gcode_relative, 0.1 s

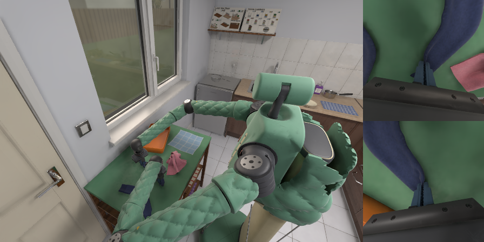R 792 92 814, -2 -6 -100, 34 94 -7, 4. L 591 163 814, -2 -6 -100, -34 -94 7, 3. Base. Camera 179 721 1824, 34 -74 -58, -90 -43 2

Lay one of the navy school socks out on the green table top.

T1 G91 G1 X0.0 Y0.0 Z0.0 A0.0 B0.0 C0.0 S1.2
T2 G91 G1 X0.0 Y0.0 Z0.0 A0.0 B0.0 C0.0 S0.6
